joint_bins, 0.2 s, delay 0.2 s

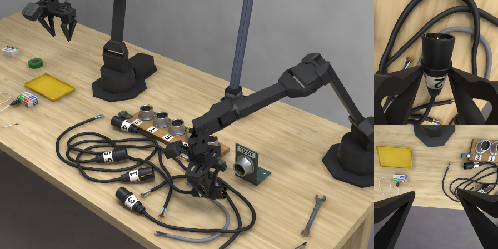R joints 1 -19 91 -1 110 1, 300 -471 320, -3 -2 -100, 1 100 -2, 66. L joints 39 33 72 -6 77 -41, 456 173 66, 3 10 -99, 99 14 5, 35. Camera 1398 772 1069, -67 -47 -57, -55 84 -5

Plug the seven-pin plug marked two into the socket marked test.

128 128 128 128 128 128 255 132 119 143 122 120 181 119
